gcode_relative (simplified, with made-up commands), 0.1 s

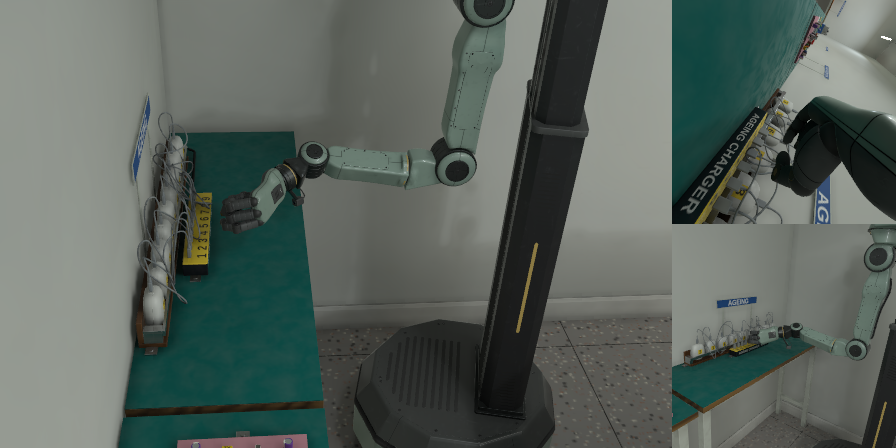R 608 262 97, 94 24 -24, -24 97 0, 6, tips 22 38 128, 24 75 131, 8 52 90, -14 48 80. Base. Camera 146 1732 1114, 11 -82 -56, -99 -15 4

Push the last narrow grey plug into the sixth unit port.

G91 G1 X-4.8 Y-24.9 Z2.7 A0.0 B0.3 C0.1 S15.7
